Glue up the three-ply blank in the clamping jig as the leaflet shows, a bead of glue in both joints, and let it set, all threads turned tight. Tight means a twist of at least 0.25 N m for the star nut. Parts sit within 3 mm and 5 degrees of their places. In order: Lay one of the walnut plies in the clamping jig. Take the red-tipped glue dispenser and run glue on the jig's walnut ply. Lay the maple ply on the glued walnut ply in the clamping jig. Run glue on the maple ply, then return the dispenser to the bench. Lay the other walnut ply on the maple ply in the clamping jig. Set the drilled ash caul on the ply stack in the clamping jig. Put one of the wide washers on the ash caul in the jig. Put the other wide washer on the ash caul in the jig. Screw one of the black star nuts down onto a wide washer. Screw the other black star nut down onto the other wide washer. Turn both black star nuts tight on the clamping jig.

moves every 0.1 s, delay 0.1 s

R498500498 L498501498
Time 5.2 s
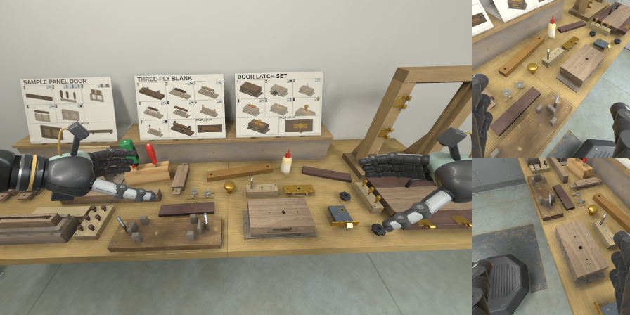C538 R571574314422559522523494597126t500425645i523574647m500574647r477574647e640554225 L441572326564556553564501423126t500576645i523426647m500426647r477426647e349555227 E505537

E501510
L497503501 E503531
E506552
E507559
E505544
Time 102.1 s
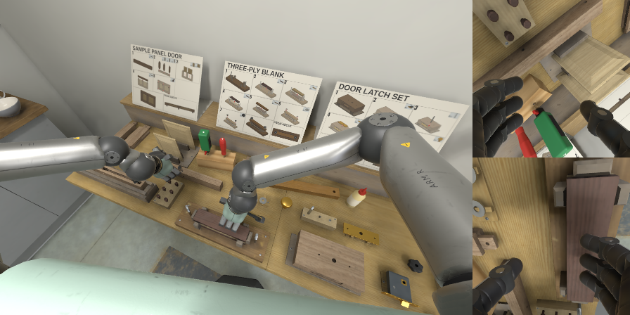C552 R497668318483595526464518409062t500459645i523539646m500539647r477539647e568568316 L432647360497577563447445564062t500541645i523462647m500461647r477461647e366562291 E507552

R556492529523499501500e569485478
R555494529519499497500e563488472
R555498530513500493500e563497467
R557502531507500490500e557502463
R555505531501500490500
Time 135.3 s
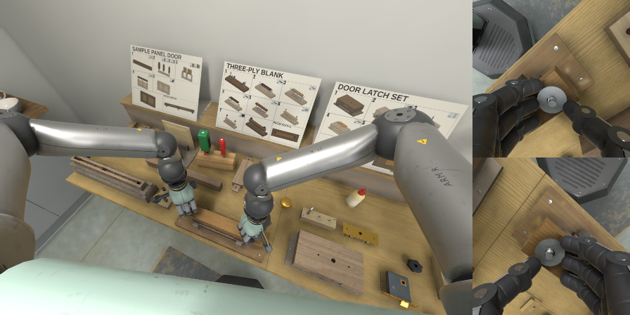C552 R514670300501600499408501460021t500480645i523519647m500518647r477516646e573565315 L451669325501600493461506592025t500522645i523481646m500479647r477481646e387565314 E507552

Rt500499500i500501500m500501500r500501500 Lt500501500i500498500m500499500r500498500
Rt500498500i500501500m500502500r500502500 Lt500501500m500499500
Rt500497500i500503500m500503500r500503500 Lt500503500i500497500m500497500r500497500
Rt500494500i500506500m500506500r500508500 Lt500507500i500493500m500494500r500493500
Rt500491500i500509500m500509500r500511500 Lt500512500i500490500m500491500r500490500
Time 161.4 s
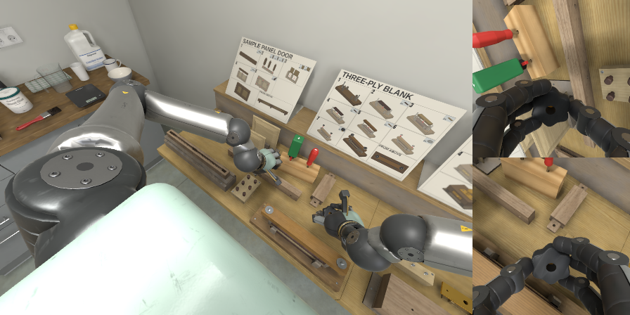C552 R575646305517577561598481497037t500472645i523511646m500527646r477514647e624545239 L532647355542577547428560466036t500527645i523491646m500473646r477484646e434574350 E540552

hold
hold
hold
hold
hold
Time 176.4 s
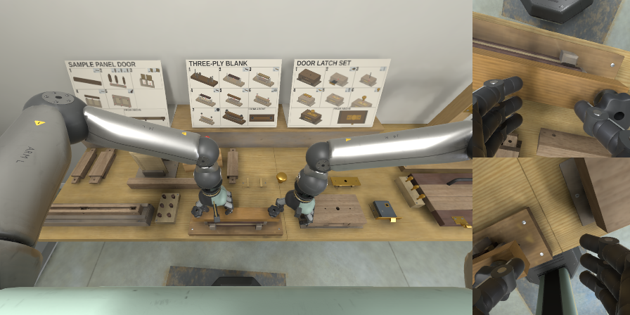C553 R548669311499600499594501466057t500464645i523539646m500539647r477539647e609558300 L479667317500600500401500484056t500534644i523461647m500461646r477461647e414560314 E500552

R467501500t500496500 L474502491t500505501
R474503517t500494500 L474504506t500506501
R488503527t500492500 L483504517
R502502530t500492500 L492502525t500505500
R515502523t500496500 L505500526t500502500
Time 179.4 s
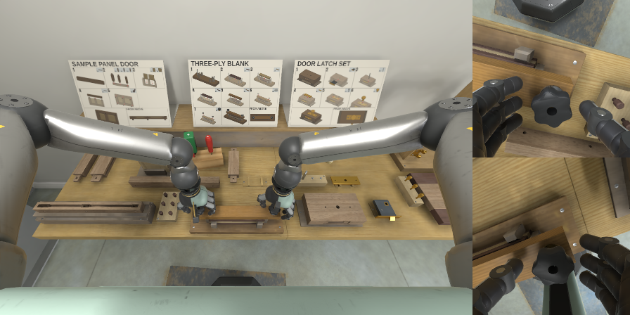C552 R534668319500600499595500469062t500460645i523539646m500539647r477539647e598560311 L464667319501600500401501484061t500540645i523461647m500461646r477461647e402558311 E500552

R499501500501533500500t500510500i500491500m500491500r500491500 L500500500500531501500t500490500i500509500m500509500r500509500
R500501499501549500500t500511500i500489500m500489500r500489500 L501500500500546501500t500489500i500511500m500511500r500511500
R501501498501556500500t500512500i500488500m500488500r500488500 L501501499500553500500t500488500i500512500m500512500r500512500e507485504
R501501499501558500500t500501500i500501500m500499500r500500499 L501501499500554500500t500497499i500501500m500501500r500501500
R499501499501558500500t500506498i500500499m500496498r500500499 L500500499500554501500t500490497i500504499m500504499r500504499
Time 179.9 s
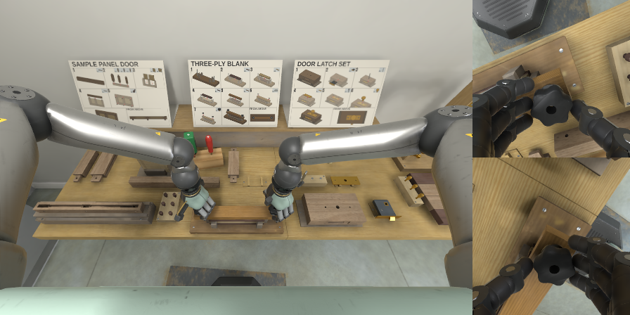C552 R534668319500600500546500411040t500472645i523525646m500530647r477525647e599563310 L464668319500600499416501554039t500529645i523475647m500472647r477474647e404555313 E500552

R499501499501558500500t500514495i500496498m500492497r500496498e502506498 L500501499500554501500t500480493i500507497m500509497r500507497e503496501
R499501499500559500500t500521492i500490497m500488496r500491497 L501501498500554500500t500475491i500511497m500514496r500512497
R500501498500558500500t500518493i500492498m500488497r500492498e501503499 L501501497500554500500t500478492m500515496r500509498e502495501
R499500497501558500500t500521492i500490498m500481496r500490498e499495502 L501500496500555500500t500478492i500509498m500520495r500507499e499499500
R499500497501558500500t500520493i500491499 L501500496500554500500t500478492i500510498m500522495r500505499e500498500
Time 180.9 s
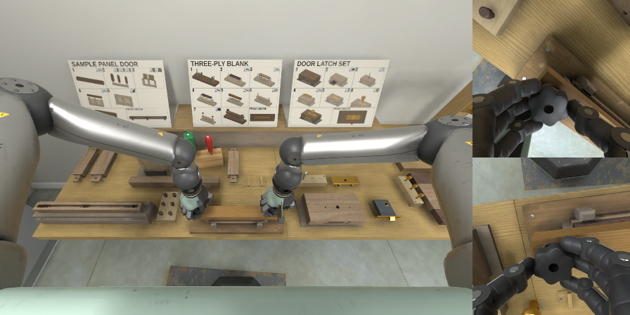C552 R535668319500600500401500514036t500476644i523519645m500529647r477516644e600568309 L465667319500600500586500551036t500524644i523480645m500471647r477485644e407552314 E500552

R496501500501559500500 L498501498500555500500e498498500
R496501501501558500500e500502500 L498501499499554500500e496500499
R496500501501554501500e500503499 L498501499499554500500
R497501502501534501500e500503499 L498501500500554500500e498499499
R499501500500500500500 L499501500500500500500e498499500
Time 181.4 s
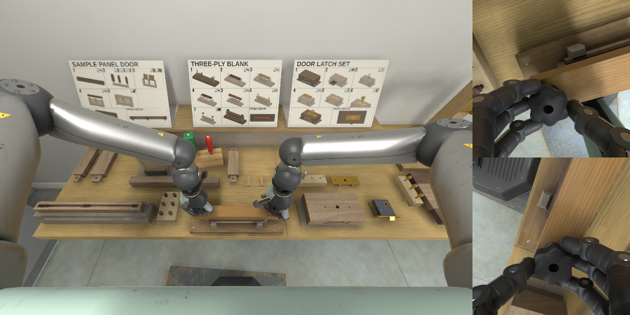C552 R535668318500600500461500592036t500476644i523519645m500529647r477516644e600569309 L465668319500600500588500453035t500524644i523480645m500471647r477485644e407553314 E500552

Le501496501
R499501500
hold
hold
Lt500479492i500508497
L499501500500497500500t500489497i500504499m500510498r500501500
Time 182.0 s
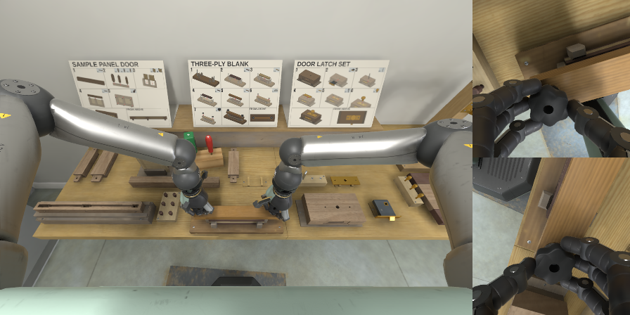C552 R535669318500600500456500590036t500476644i523519645m500529647r477516644e601569308 L465668319500600500593500462036t500524644i523481645m500471647r477485644e407553314 E500552

L499501500500491500500t500501500i500500501m500500501r500499500
L499501499500473500500i500499500m500499500
L500501499500455499500r500499500
L500502499501448499500t500500499i500499500m500499500r500499500e494506497
L500501500501446500500t500501500i500498500m500499500r500498500
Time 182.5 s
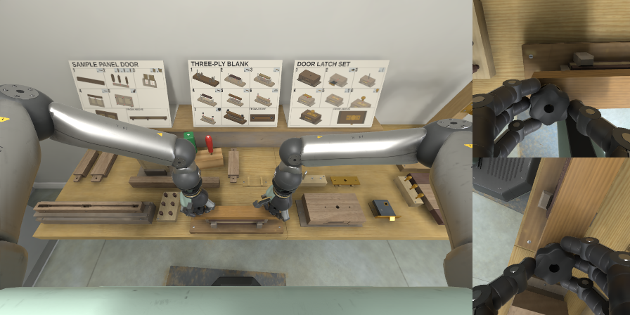C552 R535669318500600500456500590036t500476644i523519645m500529647r477516644e601569308 L465668319500600499600500500040t500527645i523479646m500469647r477483644e405556313 E500552

L500501499500447500500t500505500i500493500m500495500r500494501
L500501499500446499500t500508500i500488500m500494499r500487501
L500501499500446499500t500508500m500496499r500487501
Rt500521492i500496499r500497499 L500501500500446500500t500504500m500499499r500490501
L500501500500446500500i500498501m500501500r500495501e497505498
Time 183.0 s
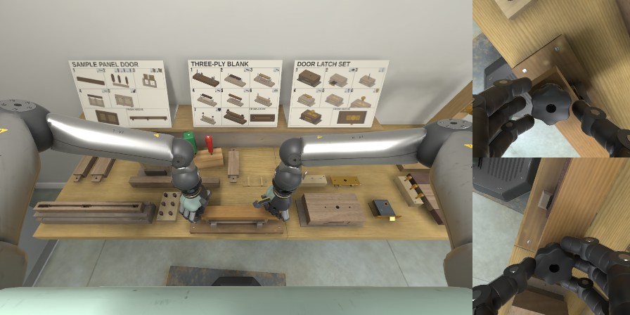C552 R535669318501600500456500590036t500476644i523519645m500529647r477516644e601569308 L465668319501600500553500585051t500533644i523469646m500464647r477473645e402561311 E500552

L499501499500446500500m500502500
L500501500500447500500m500503500
L499501500500447500500m500502500
L500501499500446500500r500499500e497505498
L500501499500446500500
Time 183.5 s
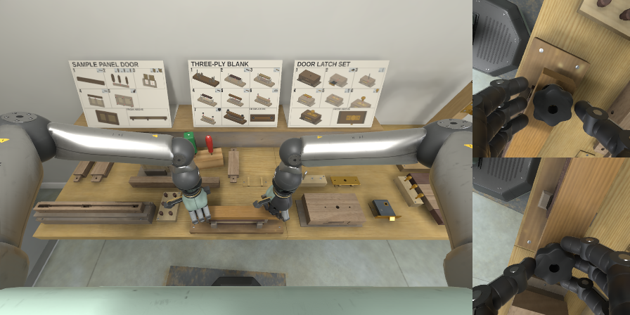C552 R535669318500600500456500590036t500476644i523519645m500529647r477516644e601569308 L465668319500600500456500590050t500535644i523467647m500466646r477468646e400567309 E500552

L500501499500446500500
L499500500500446500500e500495501
L499501499500446500500e500492502
L499500499501446500500
L499501499500446500500e498497500
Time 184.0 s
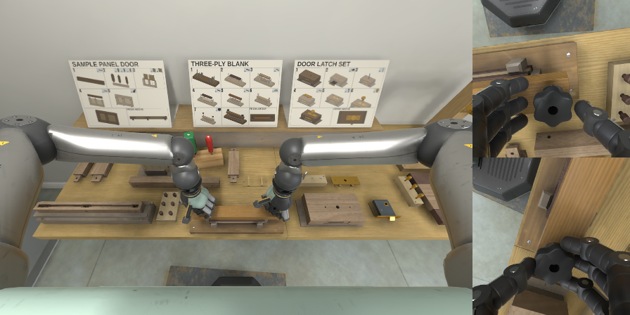C552 R535669318500600500456500590036t500476644i523519645m500529647r477516644e601569308 L465668319500600500400500510050t500535644i523467647m500467646r477467646e399568309 E500552

L499501499500447499500e502493502
L500501499500446499500
L500501498500449500500
L499501499500469500500e501500500
L500501499500489500500
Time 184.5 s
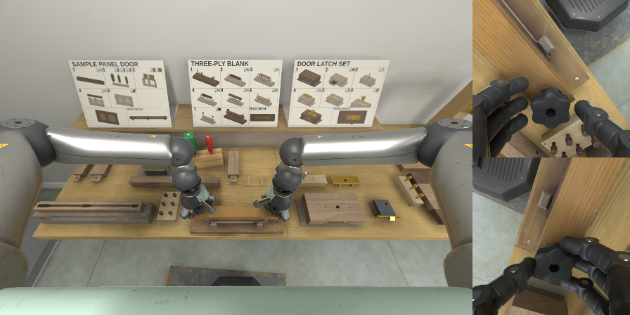C552 R535668318500600500456500590036t500476644i523519645m500529647r477516644e601569308 L464667319500600500438500422050t500535644i523467647m500467646r477467646e398569308 E500552

hold
hold
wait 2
L501500499
L501500498
L501500498
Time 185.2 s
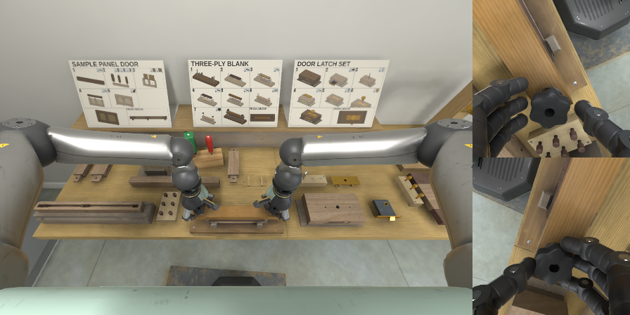C552 R535668318500600500456500590036t500476644i523519645m500529647r477516644e601569308 L464668319500600500445500416050t500535644i523467647m500467646r477467646e399569308 E500552

hold
hold
L500501499500505500500i500501499m500501500
L500501498500514500500t500496500i500505499m500504500r500504500
L500501499501531500500t500493500i500508500m500508500r500507500
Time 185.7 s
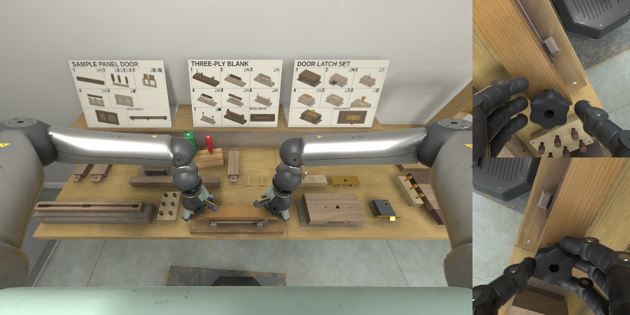C552 R535668318500600500456500590036t500476644i523519645m500529647r477516644e601569308 L465667318500600500441500419050t500535644i523468646m500467647r477467646e399569309 E500552

L500501500501546500500t500490500i500510500m500510500r500510500
L500501500500553500500t500498500i500501500m500501500r500501500
L500500500500554501500t500491498i500503499m500504499r500503499e505486505
L500500501500553501500t500481494i500506498m500509497r500507498
L501501501500553500500t500475491i500510497m500512496r500511497
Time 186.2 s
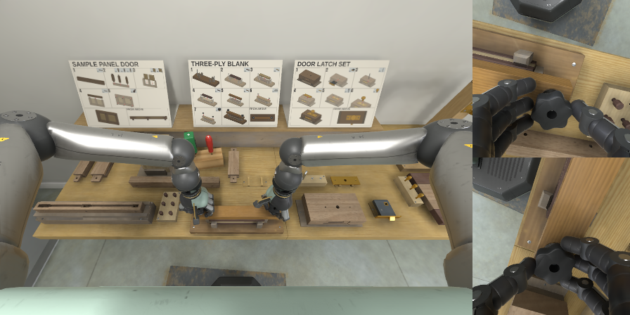C552 R535669318501600500456500590036t500476644i523519645m500529647r477516644e601569308 L465668318500600500400500494038t500529645i523476646m500473646r477475646e400566310 E500552

L503501501500554500500
L504500501500554500500t500475491i500508498m500516496r500508498e506486505
Rt500521493r500496498 L505500500500555500500t500476491i500505499m500517496e506486505
L506500500500555500500e505485505
L506500499500554500500e508486505
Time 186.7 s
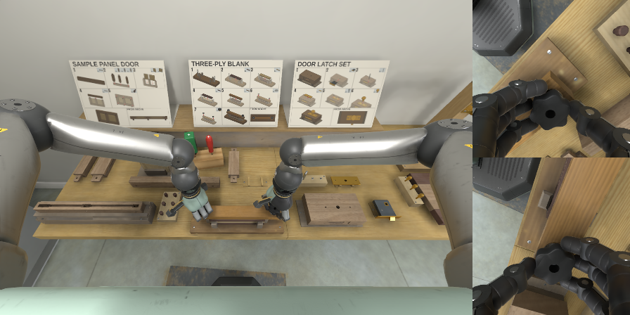C552 R536668318501600500456501590036t500476644i523519645m500529647r477515644e601569308 L464668319499600500442499581036t500526644i523487643m500473646r477480645e402560311 E500552

L507500498500554500500e508486505
L507500497500554500500
L507500496499555500500
L506500495499555500500
L506500495499555499500
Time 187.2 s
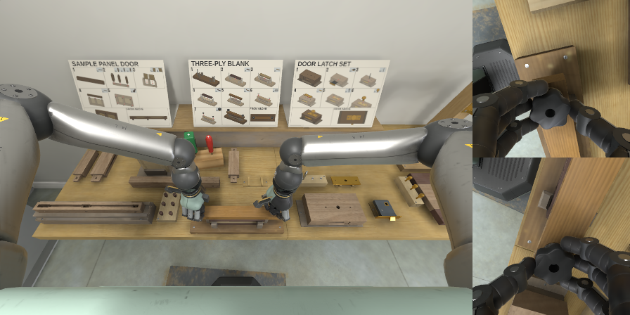C552 R536668318501600499456501590036t500476644i523519645m500529647r477515643e602569308 L464667319499600500538500592036t500526644i523487643m500472646r477480645e406555313 E500552

L505500494499555499500e501495501
L504500493500554500500e502496501
L504501493500554500500t500478492m500519495e501498501
L503501493499555500500e499499500
L501501493499555500500e501496501
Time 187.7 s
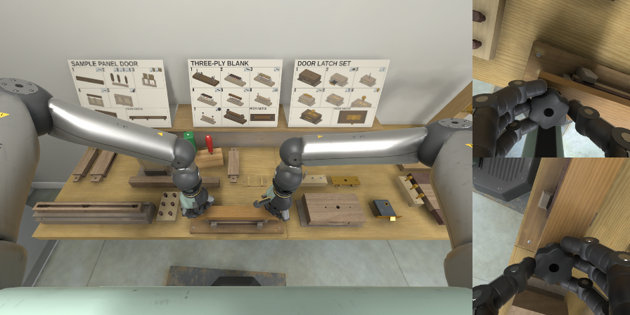C552 R535668317501600499456501590036t500476644i523519645m500529647r477515643e601569308 L465668319500600501599500516036t500525644i523486643m500471647r477480645e407553313 E500552

L500501493499555500500i500504499m500521494e497499500
L500501494499555501500e498500500
L499501495500551501500e502495501
R499501499500500500500 L499501499500487499500e497502498
Lt500479492i500511496m500524493r500505499e496500500
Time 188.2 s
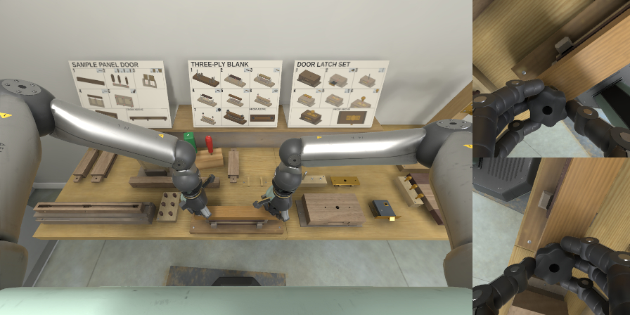C552 R535668318501600500456501590036t500476644i523519645m500529647r477515643e601569308 L465668318500600501575501434035t500523644i523483645m500470647r477483644e407553314 E500552

hold
L500501500500498500500
hold
R499501499500499500500t500513496i500497499m500487497r500497499
R499501499500496500500t500503499i500499500m500497500r500499500
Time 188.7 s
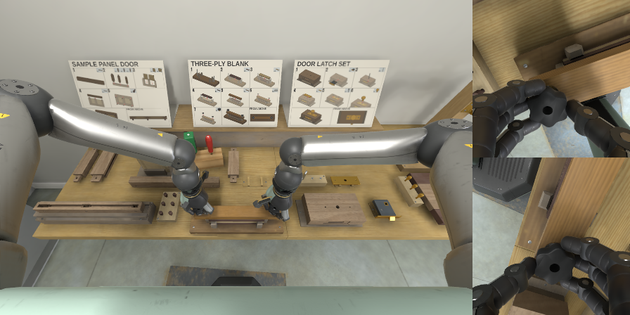C552 R535668318500600500456501590036t500476644i523519645m500530647r477516644e601569308 L465668319500600501591500458035t500524644i523485644m500470647r477483645e406553314 E500552

R499501499500489500500t500499500i500501500m500501500r500501500
R499501500500474500500
R499501500500460500500i500501500m500501500r500502500
R498501500500455500500t500500499i500501500r500502500e497489504
R498500499500454500500t500498500i500504500m500503500r500505501
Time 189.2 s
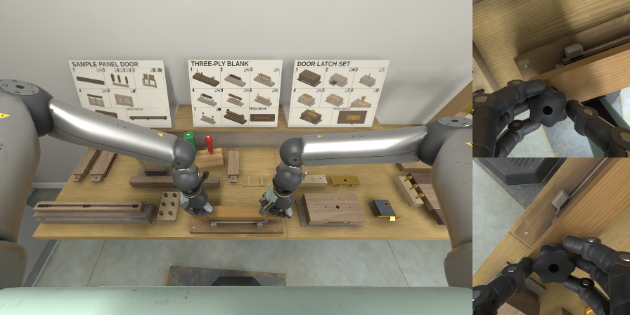C552 R535668318500600500422500562041t500473645i523521645m500532647r477517644e601568308 L465668319500600500591500458035t500524644i523485644m500470647r477483645e406553314 E500552

R499500500500454500500t500492500i500510501m500506500r500513502
R500501500500455499500t500492500i500510501m500505499r500517502
R500501500500456499500t500492500m500502500r500512502e496489504
R499501499499455500500t500497500i500504500m500499499r500505501
R499500500499455500500m500497500
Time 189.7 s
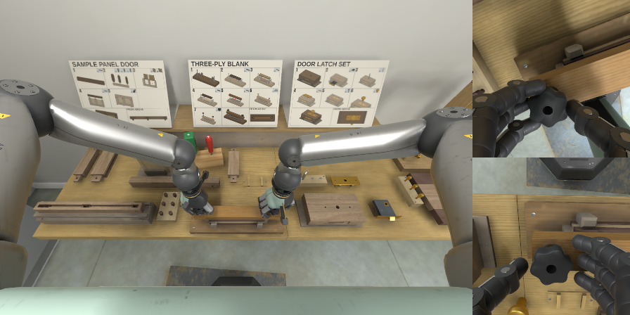C552 R535669318500600501402501482054t500465645i523531646m500536647r477533646e599564310 L465668319500600500591500458035t500524644i523485644m500471647r477483645e407553314 E500552

R500501500500461500500t500501500e496490503 Lt500480493r500504499
R501501499500478500500m500498500
hold
L500501500
R500501499
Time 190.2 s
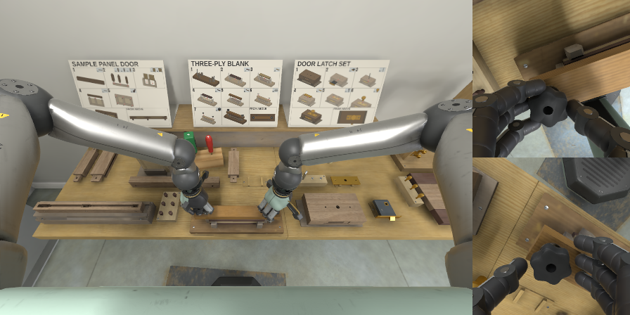C552 R535668318500600500419500441051t500465645i523532646m500534647r477533646e598561311 L465667319500600500591500458036t500524644i523485644m500471647r477483645e407553314 E500552

Lt500480493i500509496m500522494
hold
R501501498 Lt500481493r500503499
hold
R501501498
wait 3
Rt500503500i500497500m500497500r500497500
Rt500506500i500494500m500493500r500493500
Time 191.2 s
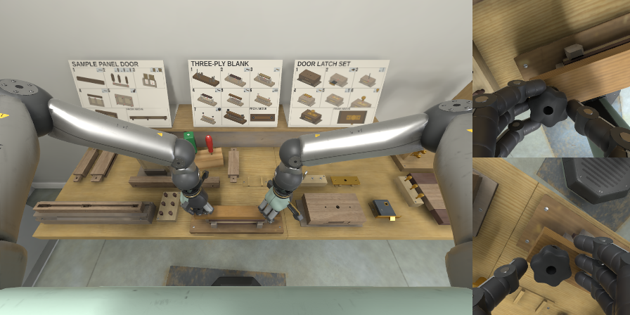C552 R535668318500600500419500441051t500465645i523532646m500533647r477533646e598561311 L465667319500600500591500458036t500524644i523485644m500471647r477483645e406553314 E500552

Rt500510500i500491500m500490500r500490500
Rt500511500i500489500m500489500r500489500
Rt500501500i500501501m500499500r500501500
Rt500509497i500499499m500495498r500499499
Rt500518493i500495497m500489496r500495497
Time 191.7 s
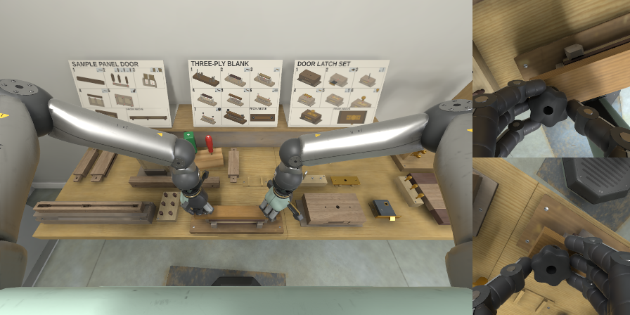C552 R535668318500600500419500441039t500471645i523524647m500528647r477524647e598561311 L465667319500600500591500458036t500524644i523485644m500471647r477483645e406553314 E500552

Rt500523491i500491497m500486496r500490497
Rt500521492
Rt500523492i500493499m500481495r500492498
Rm500480495
Rr500492498
hold
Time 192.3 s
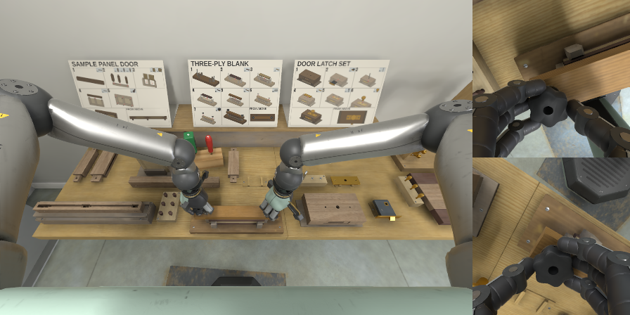C552 R535668318500600500419500441036t500475644i523515644m500529647r477519645e598561311 L465667319500600500591500458036t500524644i523485644m500471647r477483645e406553314 E500552

R498500498500503500500 L500501500501503500500
R499500497500509500500 L500501500500509500500t500481494i500510496
R499500497500513500500 L500501500500514500500
R499500497500514500500 L500501500500515500500
R498500497500514500500 L500501500501516500500i500510495r500501500
